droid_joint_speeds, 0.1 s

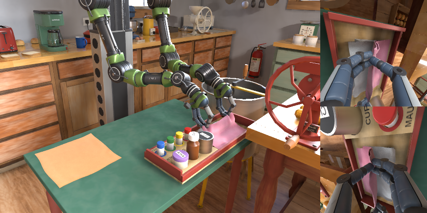R joints -16 16 83 -25 -38 -153, 704 -89 74, 42 0 -91, -91 1 -42, 0, tips 0 -8 142, 12 4 143, -12 1 145. L joints -16 17 82 -26 -38 -151, 712 92 76, 42 2 -91, 91 2 42, 0, tips 0 -1 140, 12 -10 145, -12 -9 145. Torso joints 601. Base. Camera 1218 -894 582, -64 65 -41, 70 71 2

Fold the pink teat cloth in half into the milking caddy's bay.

[-0.03, -0.17, 0.15, -0.05, 0.00, 0.06, 1.00, 0.000, 0.000, 0.000, 0.000, 0.000, 0.000, 0.000, 0.000, 0.000, -0.04, -0.17, 0.16, -0.06, -0.01, 0.06, 1.00, 0.000, 0.000, 0.000, 0.000, 0.000, 0.000, 0.000, 0.000, 0.000, 0.000, 0.000, 0.000, 0.00]
